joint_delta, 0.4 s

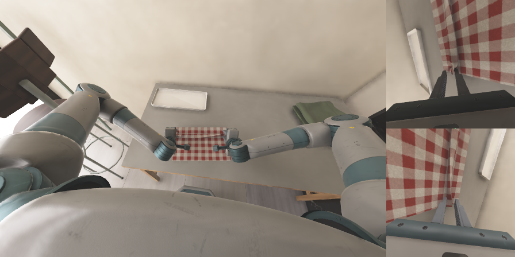R joints 66 34 -119 128 1 -85 19, 521 -126 27, 70 8 -71, 70 9 71, 25. L joints 68 31 -126 132 4 -98 35, 487 170 27, 70 8 -70, -70 -8 -71, 25. Torso joints 695. Base. Head 8 58. Camera 123 10 696, 52 7 -85, 14 -99 0

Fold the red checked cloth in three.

R506501504505509498496505 L507503505506508500496505 B500500500
